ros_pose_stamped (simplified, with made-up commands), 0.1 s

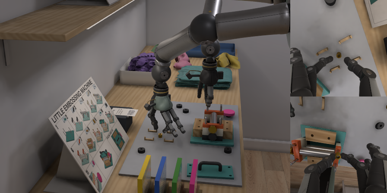R 414 -67 130, 0 -1 -100, 26 -97 0, 10, tips 0 -16 144, 23 79 144, 0 12 146, -23 78 145. L 594 62 53, 1 1 -100, 85 -53 0, 28, tips 0 23 145, 23 -99 132, 0 -22 147, -23 -100 131. Base. Camera 337 1568 765, 19 -92 -35, -98 -21 -1
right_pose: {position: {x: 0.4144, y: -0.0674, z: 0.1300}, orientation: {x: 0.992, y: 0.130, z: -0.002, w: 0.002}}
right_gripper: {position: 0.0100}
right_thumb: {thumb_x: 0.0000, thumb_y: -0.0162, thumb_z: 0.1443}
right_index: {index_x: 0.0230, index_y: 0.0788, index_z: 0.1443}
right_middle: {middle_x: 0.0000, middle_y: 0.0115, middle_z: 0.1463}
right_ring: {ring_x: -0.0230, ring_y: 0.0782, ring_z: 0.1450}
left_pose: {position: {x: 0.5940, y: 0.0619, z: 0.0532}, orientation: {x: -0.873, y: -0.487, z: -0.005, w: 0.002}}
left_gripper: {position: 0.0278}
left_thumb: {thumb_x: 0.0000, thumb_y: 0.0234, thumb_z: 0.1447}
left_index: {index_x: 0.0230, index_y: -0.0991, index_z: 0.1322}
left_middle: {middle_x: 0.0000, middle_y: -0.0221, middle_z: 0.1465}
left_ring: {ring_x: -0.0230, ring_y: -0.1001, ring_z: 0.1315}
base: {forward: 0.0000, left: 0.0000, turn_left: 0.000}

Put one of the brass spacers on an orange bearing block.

right_pose: {position: {x: 0.4146, y: -0.0676, z: 0.1252}, orientation: {x: 0.992, y: 0.130, z: -0.001, w: 0.002}}
right_gripper: {position: 0.0000}
right_thumb: {thumb_x: 0.0000, thumb_y: -0.0090, thumb_z: 0.1420}
right_index: {index_x: 0.0230, index_y: 0.0785, index_z: 0.1445}
right_middle: {middle_x: 0.0000, middle_y: -0.0003, middle_z: 0.1416}
right_ring: {ring_x: -0.0230, ring_y: 0.0778, ring_z: 0.1452}
left_pose: {position: {x: 0.5940, y: 0.0619, z: 0.0532}, orientation: {x: -0.873, y: -0.487, z: -0.005, w: 0.001}}
left_gripper: {position: 0.0277}
left_thumb: {thumb_x: 0.0000, thumb_y: 0.0233, thumb_z: 0.1448}
left_index: {index_x: 0.0230, index_y: -0.1035, index_z: 0.1280}
left_middle: {middle_x: 0.0000, middle_y: -0.0221, middle_z: 0.1470}
left_ring: {ring_x: -0.0230, ring_y: -0.1033, ring_z: 0.1283}
base: {forward: 0.0001, left: 0.0001, turn_left: 0.000}
